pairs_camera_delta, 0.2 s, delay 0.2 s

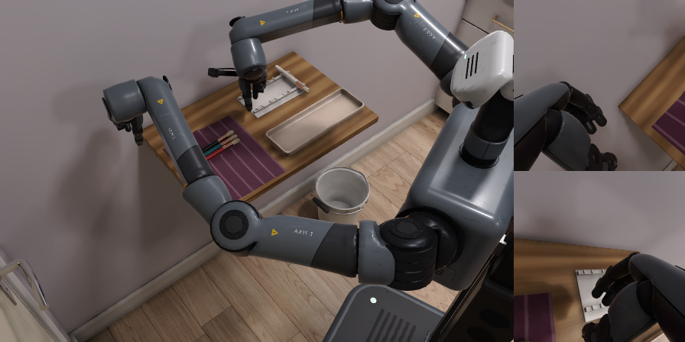R -18 -192 1394, 3 71 71, 10 -71 70, 34, tips 17 21 124, 26 72 125, 6 72 125, -13 40 66. L -293 -93 1254, 2 64 77, 43 69 -58, 37, tips 17 -20 124, 26 -74 124, 6 -73 124, -13 -40 67. Base. Camera 1887, -1 -63 -78

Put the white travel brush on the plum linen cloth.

R: position x=+62 y=-56 z=+43 rotation rx=+3.3 ry=+16.1 rz=+18.0 grip=-1 thumb thumb_x=+0 thumb_y=+0 thumb_z=+0 index index_x=+0 index_y=+0 index_z=+0 middle middle_x=+0 middle_y=+0 middle_z=-1 ring ring_x=+0 ring_y=+0 ring_z=+0 | L: position x=+0 y=+0 z=+0 grip=+1 thumb thumb_x=+0 thumb_y=+0 thumb_z=+0 index index_x=+0 index_y=+0 index_z=+0 middle middle_x=+0 middle_y=-1 middle_z=+0 ring ring_x=+0 ring_y=+0 ring_z=+0 | base forward=+0 left=+0 turn_left=+0.0
